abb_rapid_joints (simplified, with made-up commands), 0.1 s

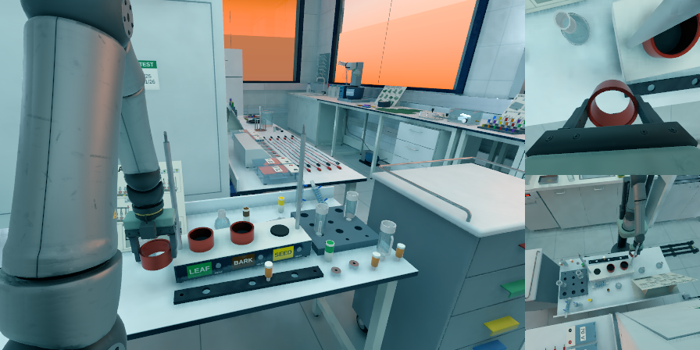R joints 28 16 24 132 -11 34 10, 400 -37 131, 1 0 -100, -8 -100 0, 78. Torso joints 465. Base. Camera -201 -156 569, 90 -25 -36, -26 -97 1
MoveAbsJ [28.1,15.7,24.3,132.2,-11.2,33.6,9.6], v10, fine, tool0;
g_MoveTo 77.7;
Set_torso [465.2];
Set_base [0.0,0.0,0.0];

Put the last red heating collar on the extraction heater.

MoveAbsJ [33.9,14.3,22.0,128.4,-8.7,38.6,4.2], v400, fine, tool0;
g_MoveTo 67.5;
